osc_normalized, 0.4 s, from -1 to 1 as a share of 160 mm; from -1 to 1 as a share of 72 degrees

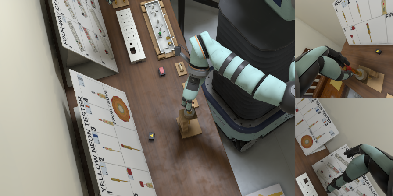R 518 -181 1167, 0 0 -100, 100 0 0, 81, tips 13 -10 103, 18 89 104, 3 90 105. L 525 173 996, 0 0 -100, -78 -62 0, 14, tips 13 -25 105, 20 -51 106, 5 -53 106. Base. Camera 922 689 2380, -19 -39 -90, -82 56 -7

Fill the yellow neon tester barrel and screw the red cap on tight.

[0.000, 0.000, 0.000, 0.000, 0.000, 0.000, -1.00, 0.000, 0.000, 0.000, 0.000, 0.000, 0.000, 0.000, 0.000, 0.000, 0.001, -0.002, -0.002, 0.001, 0.002, -0.282, 1.00, 0.013, -0.133, -0.053, -0.013, 0.069, -0.025, -0.006, 0.062, -0.028, 0.000, 0.000, 0.000]
